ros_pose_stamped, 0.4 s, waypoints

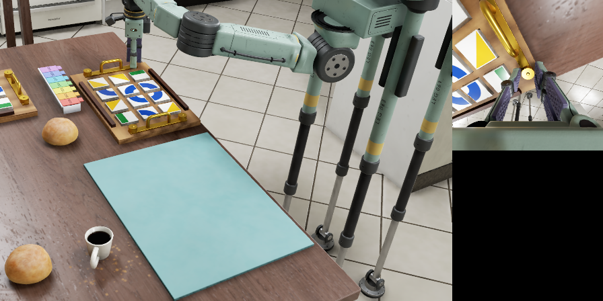R 534 -502 46, 0 0 -100, -52 -86 0, 27. Base. Camera 1369 1023 986, -51 -63 -59, -82 57 11
pose: {position: {x: 0.5340, y: -0.5018, z: 0.0457}, orientation: {x: 0.963, y: -0.268, z: -0.001, w: 0.001}}
gripper: {position: 0.0271}
base: {forward: 0.0000, left: 0.0000, turn_left: 0.000}

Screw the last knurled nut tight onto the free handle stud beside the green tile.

pose: {position: {x: 0.5335, y: -0.5016, z: 0.0456}, orientation: {x: 0.999, y: -0.049, z: 0.000, w: 0.001}}
gripper: {position: 0.0162}
base: {forward: -0.0002, left: 0.0001, turn_left: 0.000}
